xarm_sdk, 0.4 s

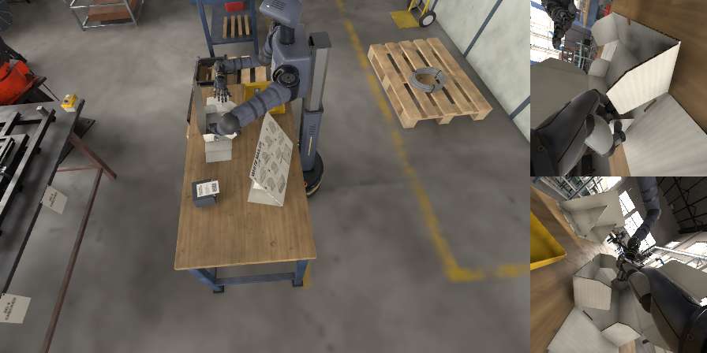R 447 -116 91, 19 51 -84, -22 86 47, 28, tips 56 104 74, 26 141 100, 4 153 102, -18 145 98, -40 122 86. L 504 132 32, 50 4 -86, -9 100 0, 0, tips 17 -39 105, 20 -53 106, 6 -45 62, -10 -43 56, -22 -42 51. Base. Camera 185 1219 1280, 2 -53 -85, -100 6 -6
right.set_servo_cartesian([446.9, -115.8, 91.4, 150.7, 15.7, -174.5])
right.set_gripper_position(249)
right.move_thumb(55.6, 104.0, 74.4)
right.move_index(26.1, 140.8, 100.4)
right.move_middle(4.2, 153.5, 102.1)
right.move_ring(-17.8, 145.1, 97.7)
right.move_little(-39.9, 122.1, 85.6)
left.set_servo_cartesian([503.5, 132.3, 31.9, -179.7, 30.3, -174.8])
left.set_gripper_position(0)
left.move_thumb(17.0, -38.7, 104.5)
left.move_index(19.6, -53.3, 105.8)
left.move_middle(6.4, -45.0, 62.1)
left.move_ring(-10.3, -42.7, 55.5)
left.move_little(-22.1, -42.1, 50.6)
base.move(0.0, 0.0, 0.0)

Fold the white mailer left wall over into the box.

right.set_servo_cartesian([443.0, -113.2, 39.8, 151.3, 20.2, -173.8])
right.set_gripper_position(250)
right.move_thumb(56.8, 103.9, 74.4)
right.move_index(26.4, 143.7, 96.5)
right.move_middle(4.3, 153.1, 102.2)
right.move_ring(-17.7, 145.1, 97.7)
right.move_little(-39.9, 122.5, 85.0)
left.set_servo_cartesian([504.3, 135.0, 20.5, -180.0, 29.8, -175.0])
left.move_thumb(21.5, -61.1, 90.0)
left.move_index(23.3, -33.5, 90.9)
left.move_middle(6.5, -44.6, 62.8)
left.move_ring(-10.4, -43.0, 55.2)
left.move_little(-21.7, -42.1, 50.6)
